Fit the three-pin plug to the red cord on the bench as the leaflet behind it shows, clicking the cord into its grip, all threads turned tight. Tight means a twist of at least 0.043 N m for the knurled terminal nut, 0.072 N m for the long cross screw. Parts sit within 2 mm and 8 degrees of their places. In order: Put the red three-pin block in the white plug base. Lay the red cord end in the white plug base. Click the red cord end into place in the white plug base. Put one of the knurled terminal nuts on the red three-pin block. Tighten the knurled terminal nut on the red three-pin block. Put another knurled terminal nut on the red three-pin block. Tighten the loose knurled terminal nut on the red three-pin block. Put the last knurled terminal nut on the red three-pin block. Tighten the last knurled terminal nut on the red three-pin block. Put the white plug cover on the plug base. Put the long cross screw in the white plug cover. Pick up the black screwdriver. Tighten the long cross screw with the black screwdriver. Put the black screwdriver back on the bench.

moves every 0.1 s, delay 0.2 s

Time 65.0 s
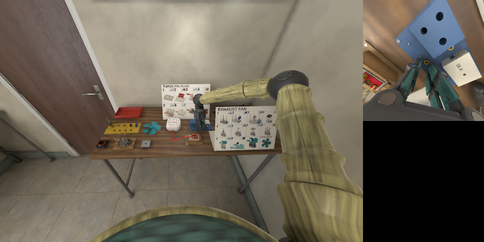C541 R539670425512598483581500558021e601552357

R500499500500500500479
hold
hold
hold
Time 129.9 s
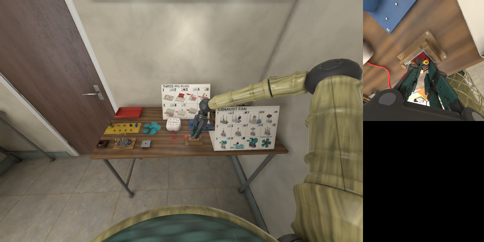C541 R526660395478596481566500425016e620539344

R506499497500444499500
R507500499500444499500
R507500501500444500500
R507500502500444500500
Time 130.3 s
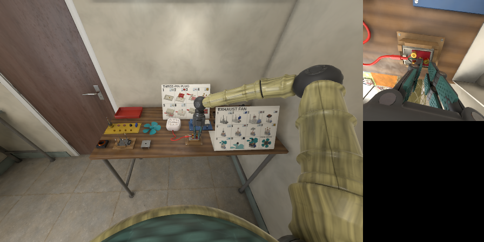C541 R528660394499596471600500496016e616545349

R506499503500444499500
R505499505500445499500
R503499506500445499500
R502500506500444499500
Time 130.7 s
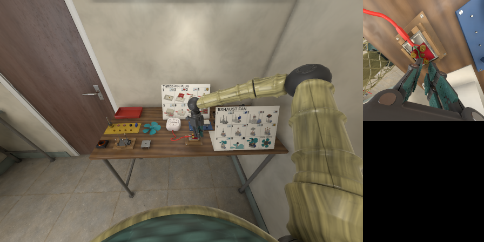C541 R532660395520596480570500571016e610545352

R501500507500444500500
R500499507500444500500
R499499507500445500500e510497494
R497500506500445500500e515499492
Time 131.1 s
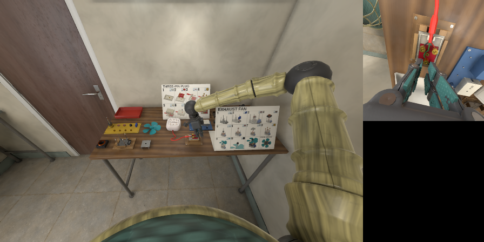C541 R533660398529596501495500600016e608542352

R495500506500444500500e517499491
R494499505500444500500e520499489
R493499503500445500500e521500488
R493501501500446500500e515492488
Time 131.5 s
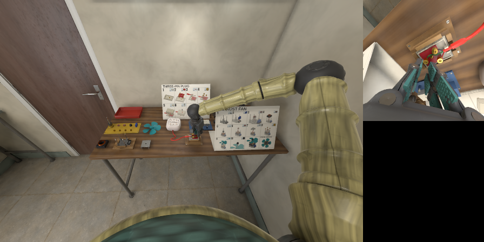C541 R531660401516596524417500556016e616541347

R493501501500447500500e497469490
R493501499500452500500e482456492
R494499499500458500500e483466494
R495500498500462500500
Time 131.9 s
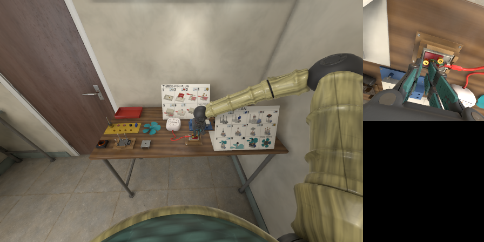C541 R528660402497596529400500490016e618536344

R497500498500466500500
R499501498500472500483
R498500499500483500500
hold
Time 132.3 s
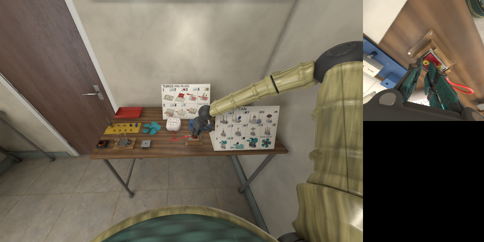C541 R526660401483596524419500441016e616528341

hold
hold
hold
R501500501500515500500
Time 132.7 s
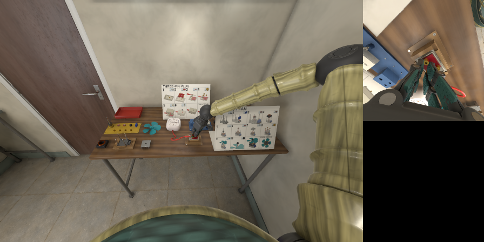C541 R526660401481596522426500433011e619529341

R503500502500529500500e487492504
R503500501500537500500e499509505
R504500501500541500500e514534506
R506501502500544500500e521545506
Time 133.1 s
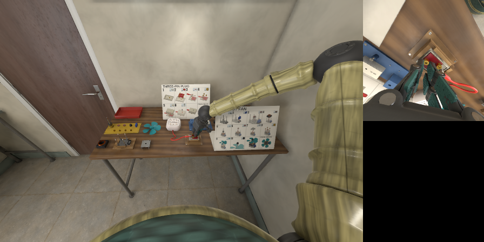C541 R527660401487596526410500456011e616528342

R506500501500548501500e507532508
R506500500500550501500e490512510
R505500497500552500500e480502512
R505500496500555499500e480501512
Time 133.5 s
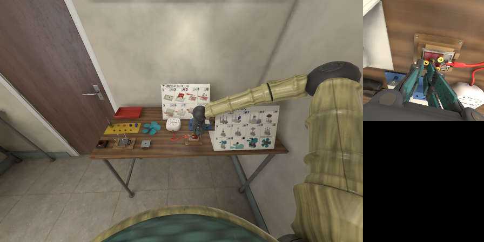C541 R529660401506596528402500522011e620541344

R505500495500556500500e479503512
R504500494500556500500e483504510
R502500493500556500500e485506509
R501500492500556500500e489506507
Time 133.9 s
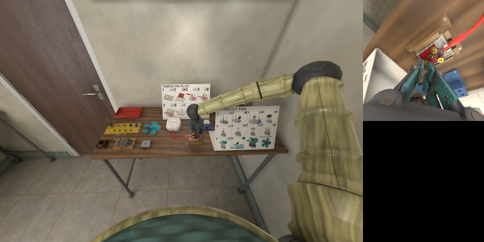C541 R532660400524596515447500585011e613542349

R499500492500556500500e494506505
R498500493500556500500
R497500493500556500500
R495500494500556500500
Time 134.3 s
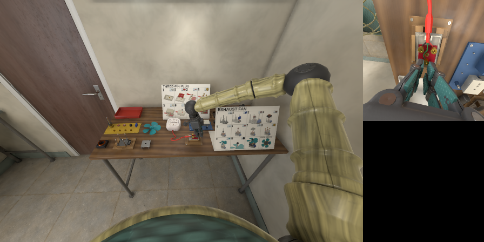C541 R532661397528596492527500596011e609544352

R494500495501556500500
R493500496501556500500
R492500497500556500500
R492500499500555500500
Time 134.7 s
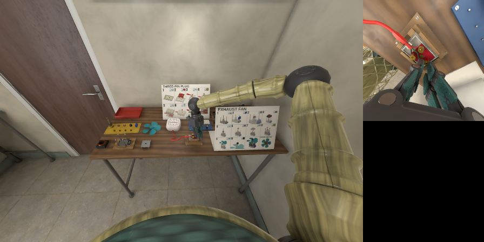C541 R530661394510596473594500535011e611546351

R492501501500555500500
R492501502501556501500
R493501503501555501500
R494500504500554500500
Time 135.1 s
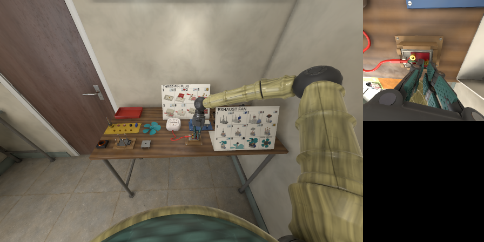C541 R527661394490596473594500465010e616545349

R495500504500546500500e507487491
R496500504500536500500e503487493
R498500502500522500500
R499500501
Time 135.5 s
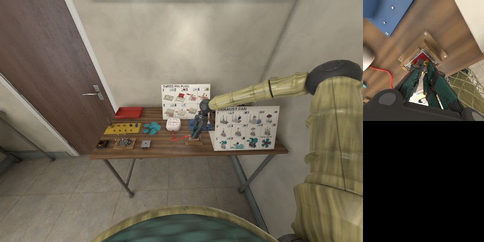C541 R525661396475596486547500412010e621540344

hold
hold
hold
hold
hold
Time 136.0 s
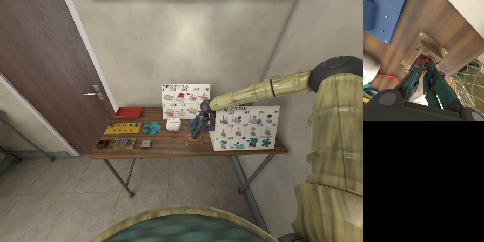C541 R525661396473596490536500407010e621537343

R500501500
hold
hold
R500501500500501500510
R500501500500501500506
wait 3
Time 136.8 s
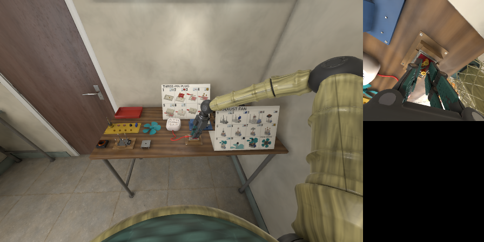C541 R525661396473596490535500406020e621537343

hold
R500497500
R500493502501498500510
R503487511503488499500
R507484521506477497523
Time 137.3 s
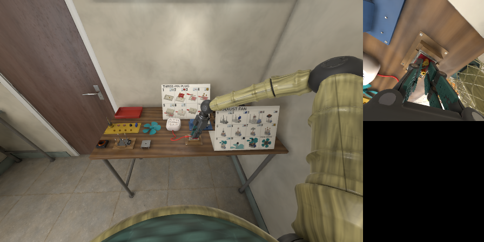C541 R525661396473596490535500406016e621537343

R510490531507468496500
R511498538508462495519
R515502541507459495500
R519502541506458495527
